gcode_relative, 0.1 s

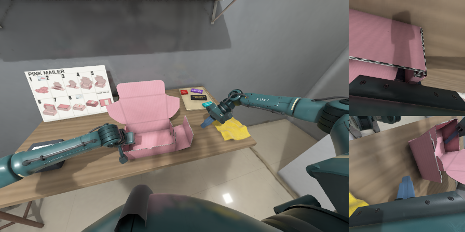R 491 -278 63, 4 65 -76, 23 73 64, 0. L 508 123 25, 50 -2 -87, 5 100 1, 9. Base. Head -14 41. Camera 108 -21 510, 73 -18 -66, -25 -97 0

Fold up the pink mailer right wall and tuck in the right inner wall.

T1 G91 G1 X0.0 Y-0.2 Z-2.9 A0.6 B0.1 C0.0 S0.0
T2 G91 G1 X0.0 Y0.0 Z0.0 A0.0 B0.0 C0.0 S0.0
